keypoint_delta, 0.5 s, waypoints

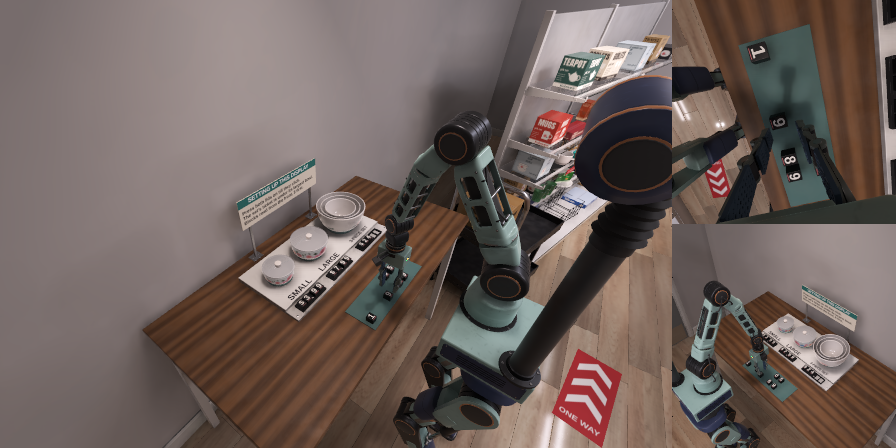R 198 874 762, 0 100 1, -81 0 59, 41. Base. Camera 944, 0 62 78, 100 -1 0

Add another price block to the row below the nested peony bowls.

R502502490498499498498499498
